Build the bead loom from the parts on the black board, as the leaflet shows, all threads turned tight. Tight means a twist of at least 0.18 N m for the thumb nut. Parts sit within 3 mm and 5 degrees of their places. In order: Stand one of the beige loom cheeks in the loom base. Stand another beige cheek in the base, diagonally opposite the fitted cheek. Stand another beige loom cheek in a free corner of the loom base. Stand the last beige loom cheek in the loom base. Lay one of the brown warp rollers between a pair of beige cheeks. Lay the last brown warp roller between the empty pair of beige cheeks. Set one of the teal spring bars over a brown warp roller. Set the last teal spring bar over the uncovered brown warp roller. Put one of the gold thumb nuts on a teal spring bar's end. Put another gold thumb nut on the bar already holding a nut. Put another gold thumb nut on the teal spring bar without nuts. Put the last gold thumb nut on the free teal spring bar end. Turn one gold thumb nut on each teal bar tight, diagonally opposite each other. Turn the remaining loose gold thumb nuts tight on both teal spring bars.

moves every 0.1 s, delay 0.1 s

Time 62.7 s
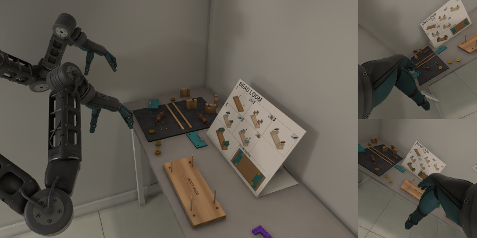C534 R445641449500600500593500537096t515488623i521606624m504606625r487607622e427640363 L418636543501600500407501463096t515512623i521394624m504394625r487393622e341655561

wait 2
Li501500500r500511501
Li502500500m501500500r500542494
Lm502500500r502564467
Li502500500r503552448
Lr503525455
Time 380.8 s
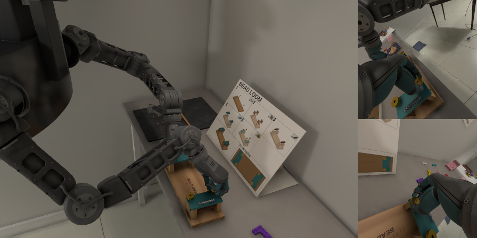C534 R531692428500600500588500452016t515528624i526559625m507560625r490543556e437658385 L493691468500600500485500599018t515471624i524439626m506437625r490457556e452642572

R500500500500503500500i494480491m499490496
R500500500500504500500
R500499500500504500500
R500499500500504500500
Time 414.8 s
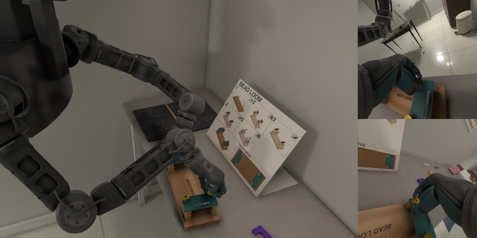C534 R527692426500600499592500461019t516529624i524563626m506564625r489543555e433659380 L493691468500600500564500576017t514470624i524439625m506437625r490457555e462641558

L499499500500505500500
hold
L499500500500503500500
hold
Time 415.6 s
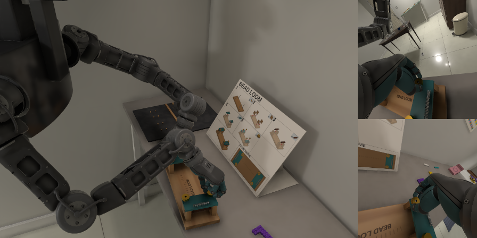C534 R527692426500600500592500461019t515529624i524562626m506564625r489543555e433659380 L493691468500600500565500576017t513470624i524439625m506437625r490457555e462641558

L499499500500492500500t497485495i498505498m501508497e497498508
L500500500500494500500t498487496i499504499m500507497
L500500500t499488496i499503499m500506497
Lt499489497m500506498
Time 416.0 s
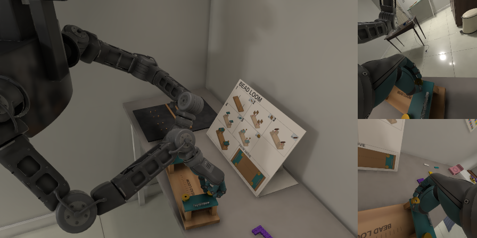C534 R527692426500600500592500461019t515529624i524562626m506564625r489543555e433659380 L493691468500600500557500582018t512471624i524439625m506437625r490457555e461641560

Lt499490497
Lt500492498i500502499m500504498
Lt500497500i500501500m500502500
Lt500501500i500499500m500499500
Lt500503500i500497500m500497500
Lt499505500i500495500m500495500
Lt501507499i500491500m500492499r500502505
Lt502504500m500494500r500501505
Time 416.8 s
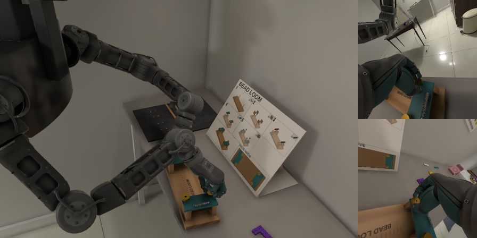C534 R527692426500600500592500461019t515529624i524562626m506564625r489543555e433659380 L493690468500600500557500582027t513475624i524435625m506432626r490457555e461641560

Lm500497500r500501505
Rt503513496 Lr500501506
hold
L500500500500499500500r500501504
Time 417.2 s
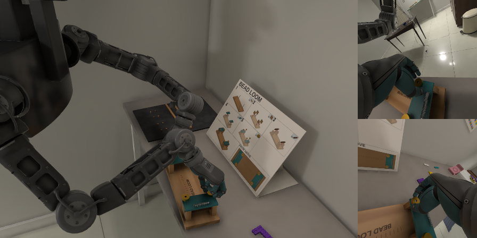C534 R527692426500600499592500461019t515529624i524562626m506564625r489543555e433659380 L493690468500600500557500582035t514479624i524429625m506428626r490459562e461641560

L500500500500490500500
L501500500500479500500r500500501
L501501500500465499500
L502500499500456499500
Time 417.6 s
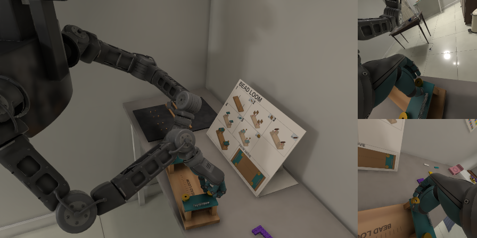C534 R527692426500600500592500461019t516529624i524562626m506563625r489543555e433659380 L493690468499600500545500589035t514479624i524428625m506428626r490460565e459641563

L501500500500460500500
L501499500500470500500
L501500499500482500500
L500500499500491500500
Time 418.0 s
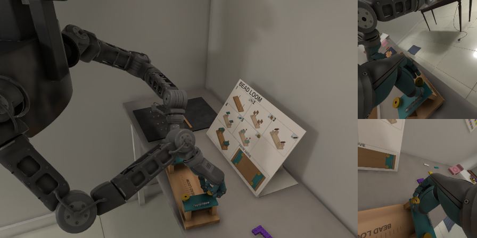C534 R527692426500600500592500461019t516529624i524562626m506563625r489543555e433659380 L494690468500600500493499600035t515479624i524428625m506428626r490460566e453642571

L500500500
hold
hold
hold
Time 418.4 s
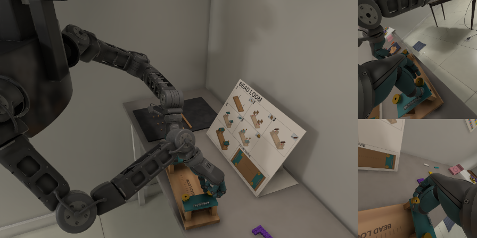C534 R527692426500600499592500461019t516529624i524562626m506563625r489543555e433659380 L494690468500600500485500599035t515479624i524428625m506428626r490460566e452642572

L499500500t500495500i500504501m500506500
L498500500
Lt500495500i500504500m500506500
Lt500496500i500507500m500506500
Rt501513497 Lt500496500m500506500
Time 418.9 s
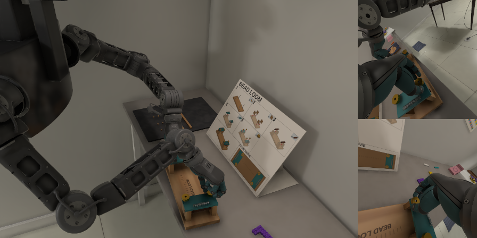C534 R527692426500600499592500461019t516529624i524562626m506563625r489543555e433659380 L493690468500600500485500599025t515474624i524433626m506434626r490460566e452642572

Lt500496500i500506500m500506500
Lt500499500i500502499m500502499
Lt501494499i499504499m500504498
Lt501488497i499506498m500506497r500500497
Lt502484496i499507498m499508497
Lt501489497i499505498m499506497r500500498
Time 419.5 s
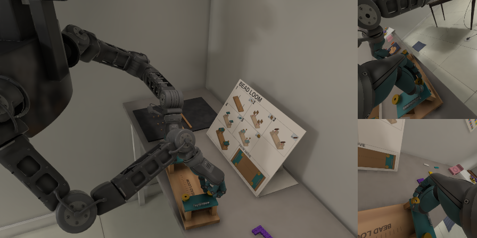C534 R527692426500600500592500461019t516529624i524562626m506563625r489543555e433659380 L493690468499600500485500599019t515471625i524438626m507437626r490460563e452642572

Lt500497499i500501499m500502499r500500501
Lt500502500i500498500m501498500r500500503
Lt500504500i500496500m501496500
Lt500505500i500496500m500496500r500500501
hold
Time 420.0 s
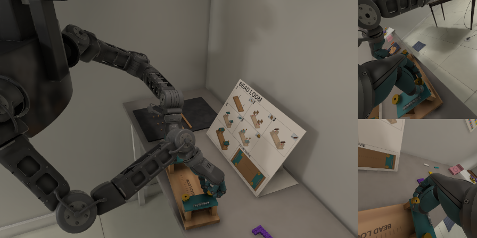C534 R527692426500600500592500461019t515529624i524562626m506563625r489543555e433659380 L493690468499600500485500599023t515473625i524435625m507435626r490460565e452642572

Lt501500500i500498500m500498500
Lt500498500m500499500
Lr500500501
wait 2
Lt500494500i500505500m500506500
hold
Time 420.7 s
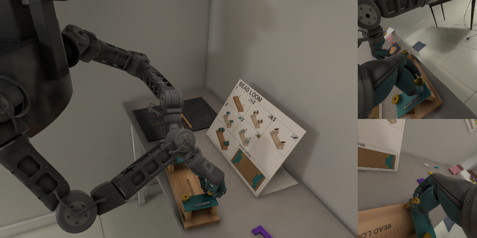C534 R527692426500600500592500461019t515529624i524562626m506563625r489543555e433659380 L493690468499600500485500599027t515474624i524432625m507432626r490460566e452642572

Li500505500m500506500
Lt500500499i500505500m500501499
Lt500495498i499502499m500503498r500500499
Lt501489497i499503498m499506497r500500497
Lt501485496i499504498m499507497
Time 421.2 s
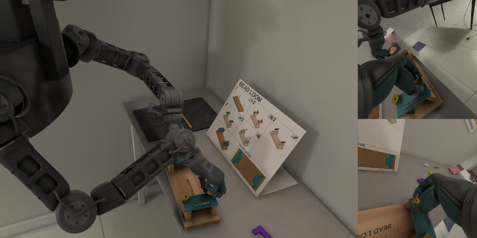C534 R527692426500600500592500461019t515529624i524562626m506563625r489543555e433659380 L493690468499600500485500599021t515473624i524437626m507436626r490460566e452642572

Lt501488497m499506498r500500497
L500500500499499499500r500500497
Lm500506498
L500499500500500500500r500500497
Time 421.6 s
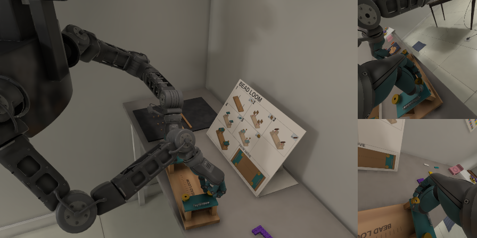C534 R527692426500600500592500461019t515529624i524562626m506563625r489543555e433659380 L493691468500600500484500599019t515471624i524437625m506437625r490460562e451642573

Lt501488497r500499497
L500500499i499505499
Lr500499497
hold
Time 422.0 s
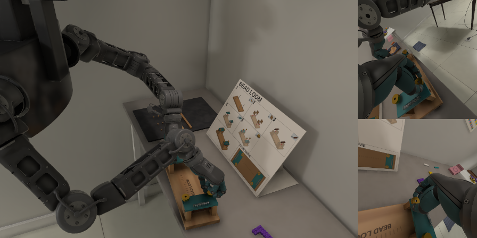C534 R527692426500600500592500461019t515529624i524562626m506563625r489543555e433659380 L493690468500600500485500599019t515471624i524437625m506437625r490459559e452642572

Lt501487497r500499498
hold
L500500500500501500500t502479493i499508497m500510496
L500500500500502500500t503472490i498512496m500513495r500499500
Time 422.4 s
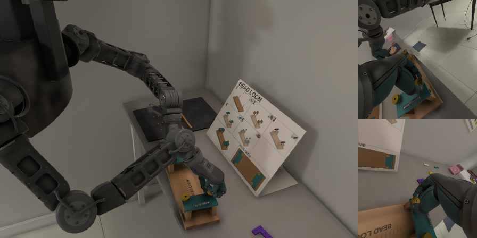C534 R527692426500600500592500461019t515529624i524562626m506563625r489543555e433659380 L493690468500600500485500599019t515471624i524437625m506437625r490458556e452642572

L500500500500503500500t503472489m499514494
L500500499500504500500t503471489i498513496
L500500499500504500500m499514494r500500499
L500500499500504500500
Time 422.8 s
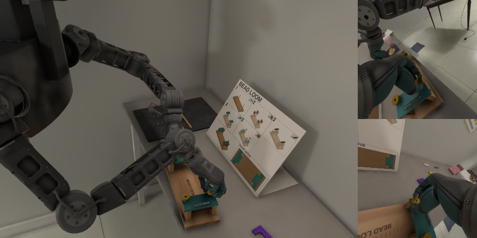C534 R527692426500600500592500461019t515529624i524562626m506563625r489543555e433659380 L493690468500600500490500600017t516470624i524438625m505438625r490457556e452642572

L500500500500504500500t502470488
L500500500500504500500
L499500500500504500500i497513495
L499500499500504500500
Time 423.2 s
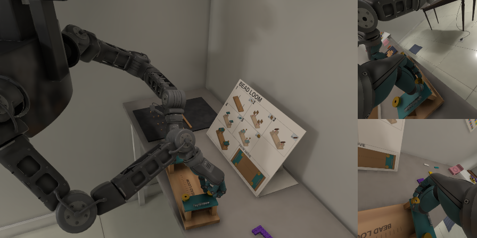C534 R527692426500600500592500461019t515529624i524562626m506563625r489543555e433659380 L493690468500600500496500600017t516470624i524438625m505438625r490457555e453642571

Rt503513496i499492497m499494497 L499500499500504500500
L500500499500504500500t500471488
L500500500500504500500
L499500500500504501500
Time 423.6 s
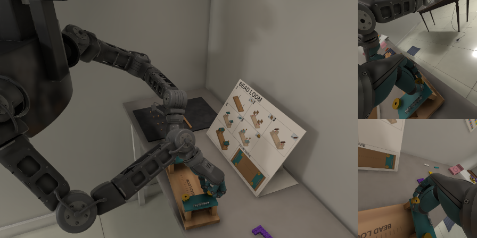C534 R527692426500600499592500461018t516529624i524562625m505563625r489543555e433659380 L493690468500600500501500600017t517470624i523438625m505438625r490457555e453642571

hold
L499500499500502500500t498471488
hold
hold
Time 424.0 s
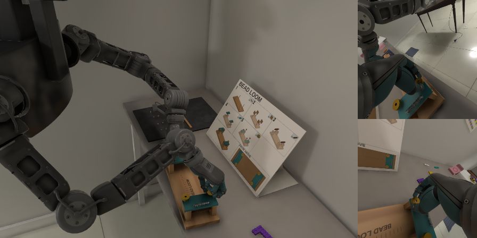C534 R527692426500600500592500461018t516529624i524562625m505563624r489543555e433659380 L493690468500600500504500600017t517470624i523438625m505438625r490457555e454642570

L499500500500502500500
L499500500500503500500
L499500499500504500500t496471488
L499500499500504500500e504496499
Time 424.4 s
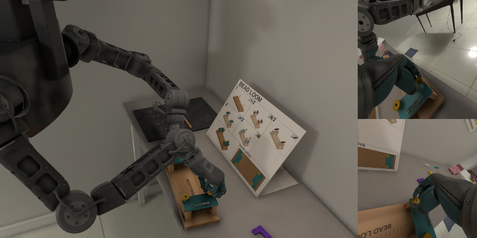C534 R527692426500600500592500461018t516529624i524562625m505563624r489543555e433659380 L493690468500600500506500600017t517470624i523437625m505438625r490457555e454642570

L499500499500504501500e504496499
L499500500500504501500e502499498
L499500499500504500500
L499500499500504500500
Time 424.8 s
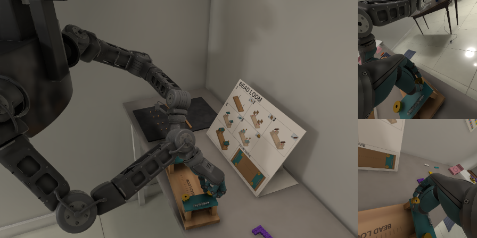C534 R527692426500600500592500461019t516529624i524562625m505563624r489543555e433659380 L493690468500600500511500599017t515470624i523437625m505438625r490457555e455641570

L499500500500503500500
hold
Rt501514497m500495499 Lt497472489
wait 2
L500500500500502500500
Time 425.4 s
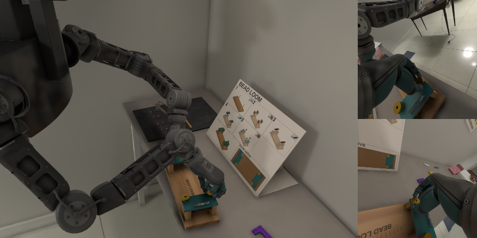C534 R527692426500600500592500461019t515529625i524562625m505563625r489543555e433659380 L493690468500600500514500599017t514469624i523437625m505438625r490457555e455641569

L500500500500504500500
L499500500500505500500
L499500500500505500500
Rt502512497i499493498m500496498 L499500500500505500500
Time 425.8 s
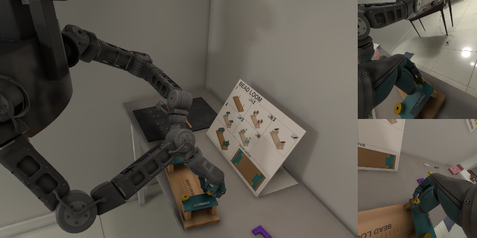C534 R527692426500600500592500461019t515529625i524562625m505563625r489543555e433659380 L493690468500600500517500599017t514469624i523436625m505438625r490457555e455641569

Rt502513496m500495498 L499500500500504500500
Rt502512496m500496498 L499500500500503500500
Rt502511497i499494498m500497499
Rt502510498 Lt497472489i498516494m501512495
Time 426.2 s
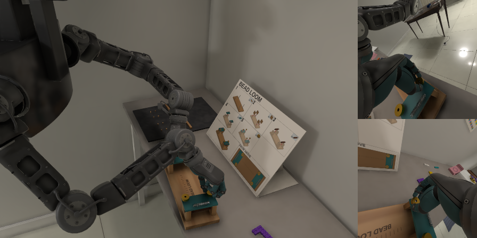C534 R527692426500600500592500461019t515529624i524562625m505563625r489543555e433659380 L493690468500600499522500598017t515470624i523436625m505439625r490457555e456641568

hold
Ri499495499
Rt502512497 L499500501501503500500
Rt502514496i499494498 L498500501501504501500
Rt502515496m500496499 L498500502500504501500t512478491i498515495m499512493
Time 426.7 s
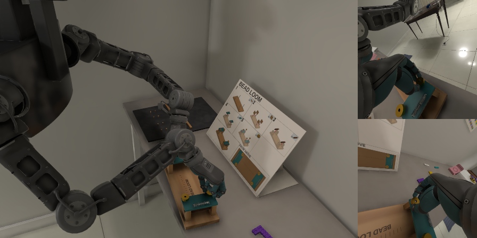C534 R527692426500600500592500461019t516528625i524561625m505562625r489543555e433659380 L493690468501600500524500597002t504456619i523437625m506441625r490457555e457641567

Rt501516496i498493498 L499501503500504501500t513487495i498515495m499513494
Rt501515496 L499501503500505500500
L498501502501504500500
Rm500498499 L498501502501503501500t512485494i498516494m499512494
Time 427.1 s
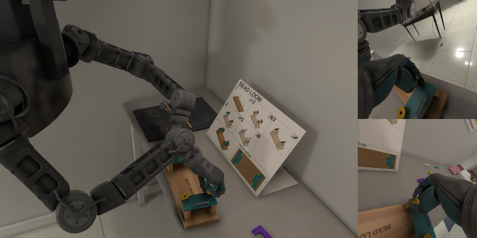C534 R527692426500600500592500461019t516527625i524561625m505561625r489543555e433659380 L493690468501600499529501596000t505453618i523438625m506444624r490457555e457641567

Li498516495m499512494
Lt511484494
Lt512484493i497516494
L499500503t512483493i497517494m499512494
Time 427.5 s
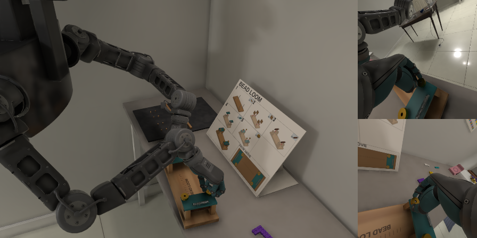C534 R527692426500600500592500461019t516527625i524561625m505561625r489543555e433659380 L493690468500600500531500595000t505454619i524440626m506445624r490457555e457641566

L499493502m499513494
L500484501500500500500
L500477500t513481492
L500477500t513480492i497517494m500513493
L499484501
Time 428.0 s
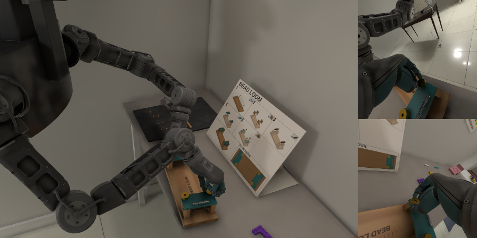C534 R527691426500600500592500461019t516527625i524561625m505561625r489543555e433659380 L493684467500600499531500595000t505455620i524441626m505446625r490457555e459639566

Li497517493m501513493
Rt501517496 Li499508496
hold
Rt500515496 Lt502507505i501496504m503503501r500503511
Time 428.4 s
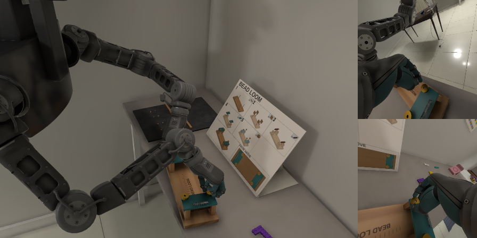C534 R527692426500600500592500461018t516528625i524562626m505562625r489543555e433659380 L493681468500600500531500595000t513450620i522452622m504447625r490457555e459638567

hold
L502500499t502508503i500497502m501501499
Lt503493498i499505498m499510495r500499501
Lt502499500i500502499m499507496r500500497
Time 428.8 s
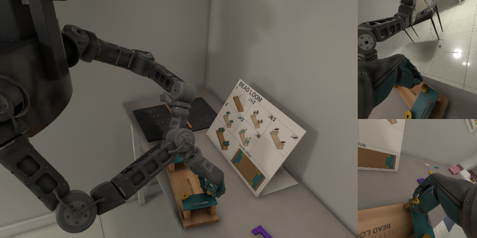C534 R527692426500600500592500461018t516528625i524562626m505562625r489543555e433659380 L493681468500600500531500595000t513452622i523450625m506445627r490460566e459638566

Lt502502501i501500500m500505498
Lr500500497
R500500500 Lr500499497
Lm499504498
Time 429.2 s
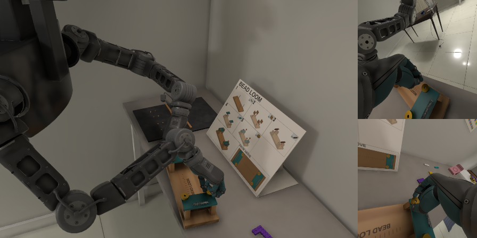C534 R527692426500600500592500461018t516528625i524562626m505562625r489543555e433659380 L493681467500600500531500595000t514452622i524450625m506446627r490460562e459638566

Lt502503500i500499500
hold
hold
Lt501503501i500499501
Lm500503499
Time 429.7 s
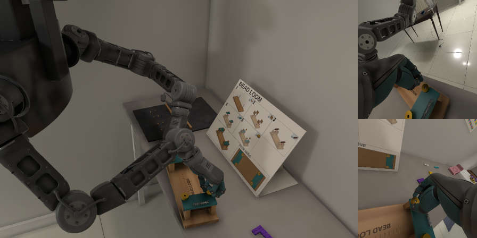C534 R527692426500600500592500461018t515529625i524562626m505562625r489543555e433659380 L493681467500600500531500595000t514453621i524450624m505447626r490459560e459638566

Li501499501
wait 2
Lt501504500i500498500m499500499
Lt501514502i501490501m500491500r500500502
Lt501524502i501481501m500481500r500501505
